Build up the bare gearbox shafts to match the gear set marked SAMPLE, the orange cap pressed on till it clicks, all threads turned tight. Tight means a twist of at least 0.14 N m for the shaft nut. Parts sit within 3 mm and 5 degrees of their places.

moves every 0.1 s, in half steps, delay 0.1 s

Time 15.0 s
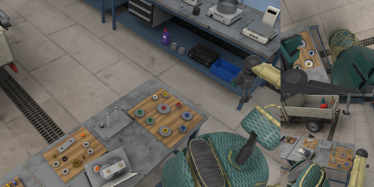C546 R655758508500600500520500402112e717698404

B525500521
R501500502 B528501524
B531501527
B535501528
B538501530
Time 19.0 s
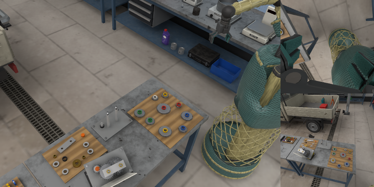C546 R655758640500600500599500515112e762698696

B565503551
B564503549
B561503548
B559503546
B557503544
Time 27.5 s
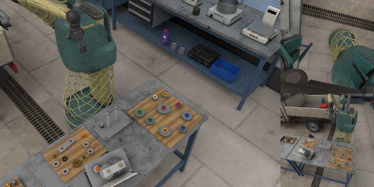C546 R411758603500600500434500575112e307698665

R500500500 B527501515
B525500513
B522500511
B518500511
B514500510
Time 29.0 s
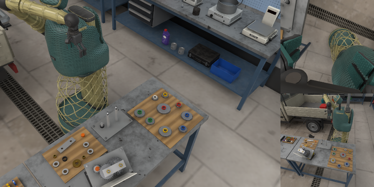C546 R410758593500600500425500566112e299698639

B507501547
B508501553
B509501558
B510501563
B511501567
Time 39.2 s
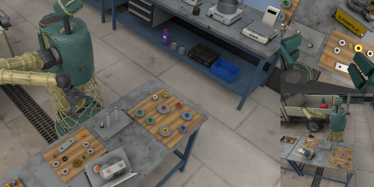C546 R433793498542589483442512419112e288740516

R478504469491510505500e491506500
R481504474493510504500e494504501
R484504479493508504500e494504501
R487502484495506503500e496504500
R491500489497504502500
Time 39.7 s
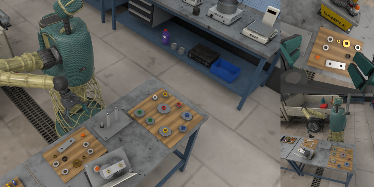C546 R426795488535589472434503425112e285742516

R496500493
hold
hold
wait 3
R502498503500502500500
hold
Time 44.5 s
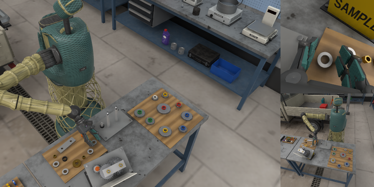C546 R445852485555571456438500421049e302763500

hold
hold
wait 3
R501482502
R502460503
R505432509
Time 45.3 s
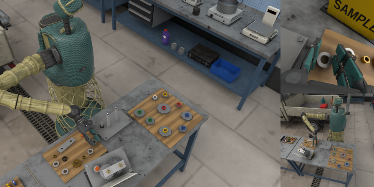C546 R445849485555571456438500421037e302762501

R509412516500498500500
R517406527500488500500
R526412538500476500500e490460519
R531422547500468500500
R536430556500464500500
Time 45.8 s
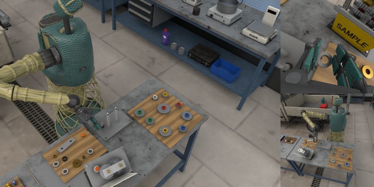C546 R449827491560571463448500415037e299751505

R540434563500460500500
R544436567500460500500
R542440566500460500500e516474507
R539446561500460500500
R533456550502462499500
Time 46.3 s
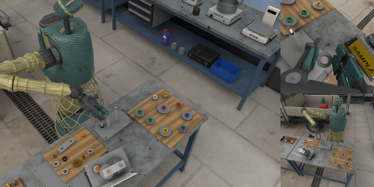C546 R458812507568571484477499403037e302741509

R529468543502466499500
R522484536501478497500
R517496527
R511500516
hold
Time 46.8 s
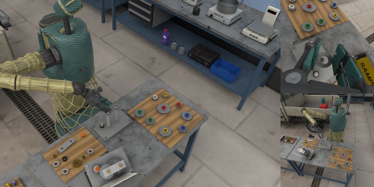C546 R465805518571571500501500400037e306740508

hold
hold
hold
R501512502
R504528503
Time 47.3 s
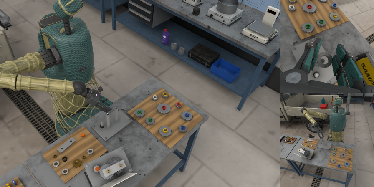C546 R466805518571570500501500400037e307740508

R504542503
R503546501e510514490
R501540502
R499530503
R499522503
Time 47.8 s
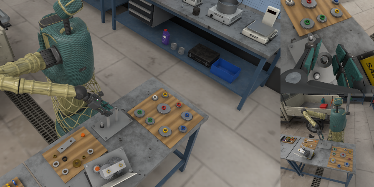C546 R466816518571570501501500400037e310742506

R500518500
R500510500
R500504500
hold
hold
R500512500
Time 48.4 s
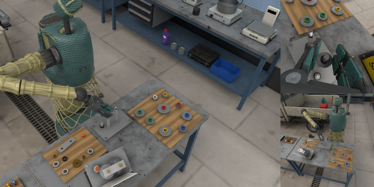C546 R466819518571570501501500400037e311742506

R500530500
R500554500e514518488
R500570500e518528483
R500584500e522536478
R500590500e521542477
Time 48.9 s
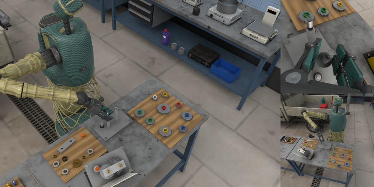C546 R466829518571571501501500400037e313746503

R500580500e515546478
R500566500e510546481
R500546500
R500530500
R498514501
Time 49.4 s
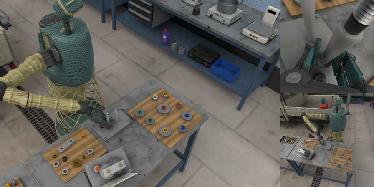C546 R466849518571570501501500400037e318757498

hold
hold
R500500500500500500500
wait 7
R500500500500500500513
hold
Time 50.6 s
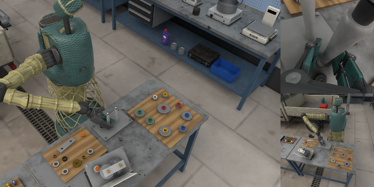C546 R466850518571570501501500400037e318758497

hold
hold
hold
R494496501
R480490502
R461478499
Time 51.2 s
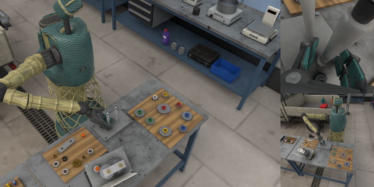C546 R466850518571570501501500400050e317758498

R440466495
R433460482499502503500
R435462470501508502500
R450472459501518502500
R465484453501528502500
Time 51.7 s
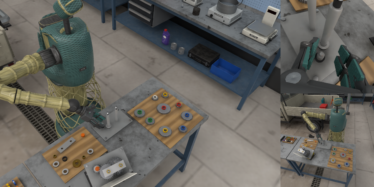C546 R451842514571570499498500400050e299755504

R479492450498534501500
R488498445498536501500
R491500439500536500500
R492502433500536500500
R492504433500536500500
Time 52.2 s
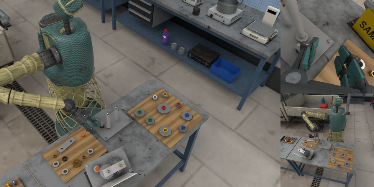C546 R444840500567571478469500405050e292760506

R494506432498536501500
R495504434498536501500
R493504435500536500500
R495506441500538500500
R496508447498538501500
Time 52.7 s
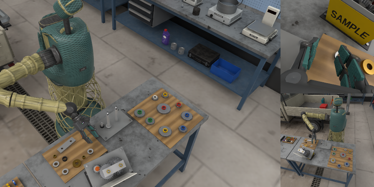C546 R442841482557571458440501420050e295762503

R496512452498532501500
R494518453498524501500e524510489
R496524463500516500500e517514490
R498528476e510514492
R500522488
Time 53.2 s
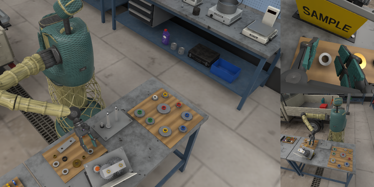C546 R441845469544571445421500438050e302763500

hold
hold
R501500502
R501506502
R502512503
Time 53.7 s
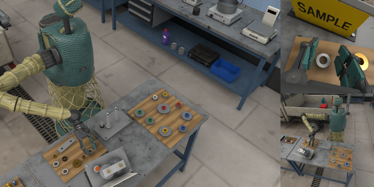C546 R441848467543571444421500439050e303764500

R502516503
R501516502
R501510502
hold
hold
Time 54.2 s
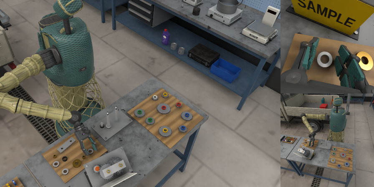C546 R441852468543571444421500439050e304766499

R500498500500500500475
hold
hold
R501500502
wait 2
R504484503
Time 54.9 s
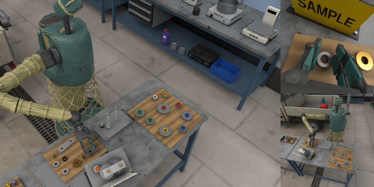C546 R441852468543571444421500439036e304766499

R508466510
R515444526
R524432544498498501500
R535424558498494501500
R541426564501494502500
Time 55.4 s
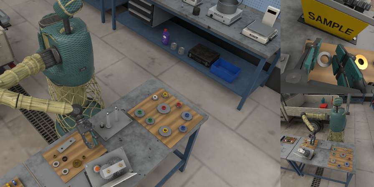C546 R445839474544570444422500438036e305760500

R541428569503494501500e529458507
R543426570500494500500
R543428572500494500500
R543428572500494500500
R544430571500494500500
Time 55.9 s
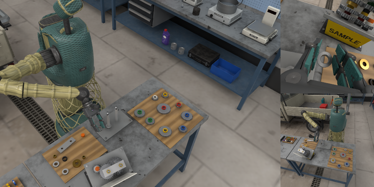C546 R456820493547571447425500434036e313747503

R545434573500492500500e542454513
R545438576500492500500e545456514
R546444578500494500500e550454516
R550454582500494500500e560452517
R552468585e569456517
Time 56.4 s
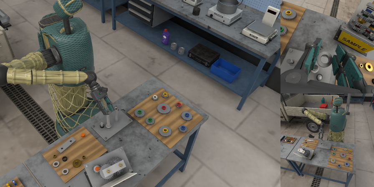C546 R468803513550571450429500429036e326734507

R549496583502496499500
R542522571502494499500
R527534544
R513532520
R501520506
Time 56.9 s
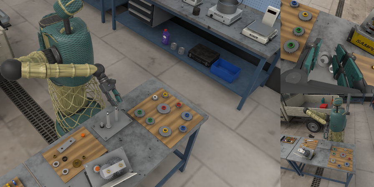C546 R478806530552571452432500427036e344726510

R498508501
hold
hold
R500516500
R499532498e510520490
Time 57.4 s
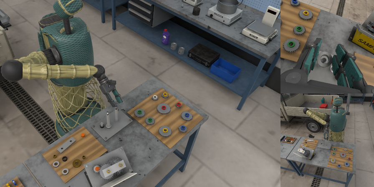C546 R478808530552571452432501427036e345727509

R501540497e513524486
R501538497e512522489
R500532500
R499530503
R501544502
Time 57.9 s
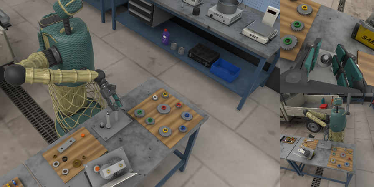C546 R478817530552571452432501427036e348732506

R500568500
R500586500e530548476
R498596501e534558474
R498596501e533558477
R498584501e529552482
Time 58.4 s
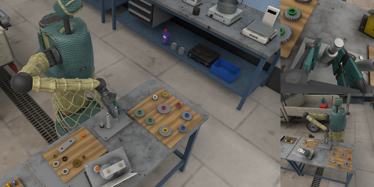C546 R478839530552571453432501427036e355742502

R500558500e523538487
R498536501
R498518501
hold
hold
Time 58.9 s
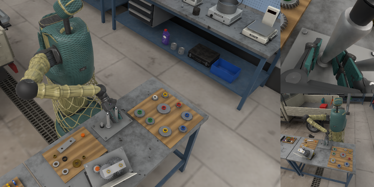C546 R478850530552571452432501427036e360751498

R500500500500500500500
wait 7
R500500500500500500514
hold
hold
hold
R497496504
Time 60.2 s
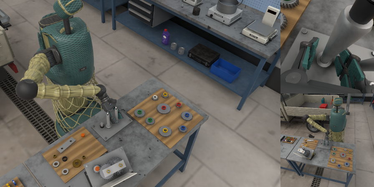C546 R478850530552571452432501427050e360752498

R489494513
R476490527
R465480547
R467472569498498501500
R502474581499492503500
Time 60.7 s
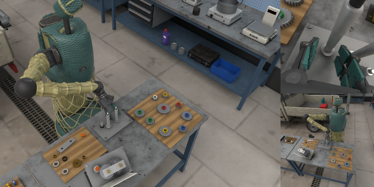C546 R472847537553571452432501427050e358749499

R541478582501484502500
R574486571500482500500e579486522
R590490559500484500500e586494523
R597494556500484500500e588498526
R599492555500482500500e583498529
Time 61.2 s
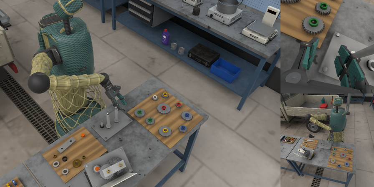C546 R485843555557571459441500419050e376744505

R596494554500482500500e578500530
R596492554500484500500e577502531
R595494552502484499500
R598492553501482497500
R598492553499482498500
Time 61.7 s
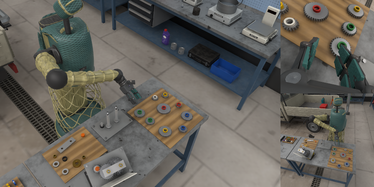C546 R511841569562571468454500411050e398744514

R595492552500484500500
R595494552500484500500e563512536
R595496550501482497500e563522536
R591506548501482497500e561524535
R579514543500484500500e555524533
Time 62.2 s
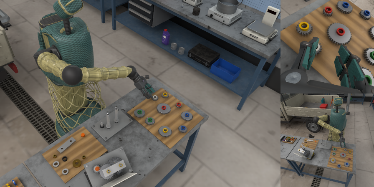C546 R539840584567571478470500405050e417746524

R551522529
R526526513
R508516502501498497500
hold
hold
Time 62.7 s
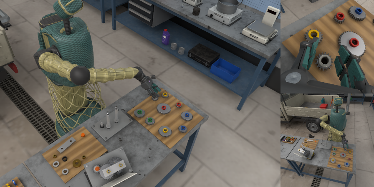C546 R549844590568571482475500403050e426751530

R500502500
hold
hold
R499500498
hold
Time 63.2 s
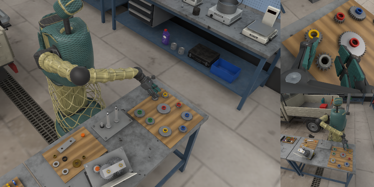C546 R549845590568571483475500403050e426752530

hold
R500502500
R501508497
R500514496
R500518496
R501518497
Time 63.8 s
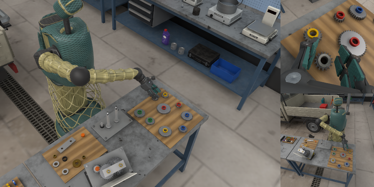C546 R549846589568571483475500403050e426753529

hold
R501502502
hold
R500500500500500500470
R500500500
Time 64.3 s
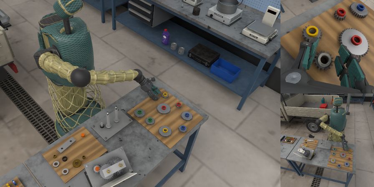C546 R549849589568571483475500403050e427754529

hold
hold
hold
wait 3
R495486498
R484470495
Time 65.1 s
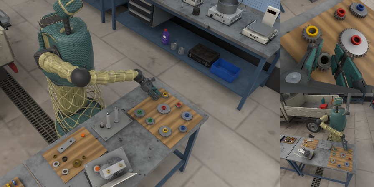C546 R549849589568571482475500403030e427754529

R455456489
R425452480500498500500e434462464
R406458472500496500500
R400468469
R398472470500496500500
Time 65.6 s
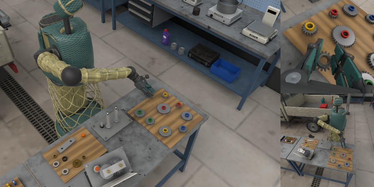C546 R535839585569570483476500403030e413746522

R397472471
R395472467499498503500e397476459
R396474462499498503500e392480462
R400478457501496502500e385482466
R400480453500496500500
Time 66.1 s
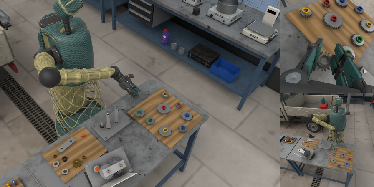C546 R510832577569571485479500402030e386739511

R402480447500496500500
R405484441
R411486435501496502500
R415490430
R417492425501498502500
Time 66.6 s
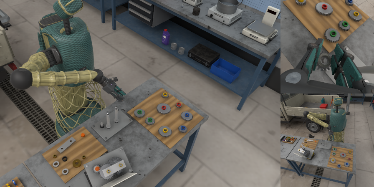C546 R481827561570570488483500401030e351737504

R420494419500498500500
R425498416498496501500
R431500413
R434500411501498502500
R439504411500496500500
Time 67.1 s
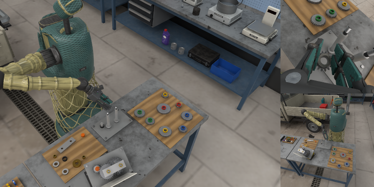C546 R460826539570571490486500401030e315742505

R459518415
R487532423498498501500e474524499
R513534449e510516490
R523526480e529508486
R517512497e522504490
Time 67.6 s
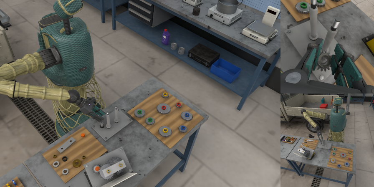C546 R453832519570571492489500401030e301748506

hold
hold
hold
hold
hold
R501498502
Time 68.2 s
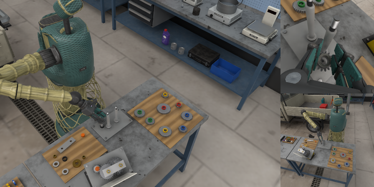C546 R455833518570571492488500401030e303748505

R501496502
hold
R501498502
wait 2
R500510500
R500522500
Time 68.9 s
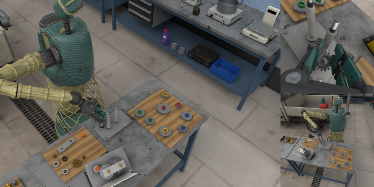C546 R455833518570571492488500401030e304748505

R500526500
R500522500
R501522502
R501526502
R500528500
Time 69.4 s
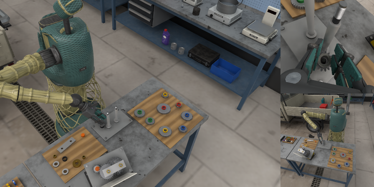C546 R455839518570571492488500401030e305752503

R498522501
R498510501
hold
hold
R500498500500500500500
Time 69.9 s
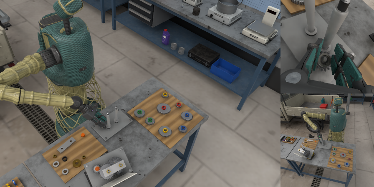C546 R455844518570571492488500401030e306756502

hold
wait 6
R500500500500500500515
hold
hold
hold
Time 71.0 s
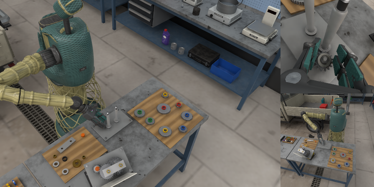C546 R455844518571570492488500401045e305756502

R497498504
R487490505
R477482515498502501505
R480474541
R492472568501502502500
